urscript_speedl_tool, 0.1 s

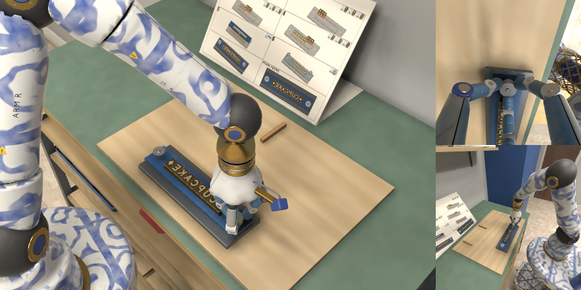R 17 721 507, 0 100 0, -95 0 -32, 21, tips 0 -18 145, 15 9 145, -17 10 145. Base. Camera 778, -2 72 69, 100 2 0

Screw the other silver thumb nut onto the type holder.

speedl(in_tool([0.005, -0.003, -0.001, 0.00, 0.00, -0.55]), a=5)
rq_move(240)
set_thumb([0.000, -0.026, 0.010])
set_index([0.035, 0.020, 0.015])
set_middle([-0.041, 0.025, 0.016])
set_base([0.000, 0.000, 0.00])
